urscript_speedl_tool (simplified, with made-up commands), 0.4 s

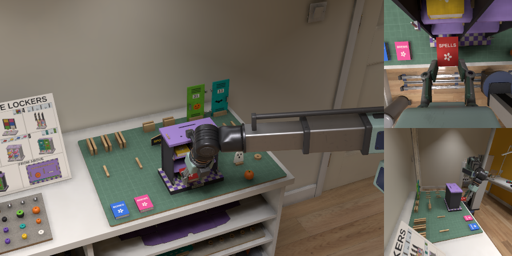R 17 988 1159, -16 91 38, 92 0 39, 45. Base. Camera 1095, 1 57 82, 100 -1 0

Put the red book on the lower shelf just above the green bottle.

speedl(in_tool([0.038, -0.001, 0.017, 0.00, 0.00, 0.00]), a=5)
rq_move(159)
set_base([0.000, 0.000, 0.000])
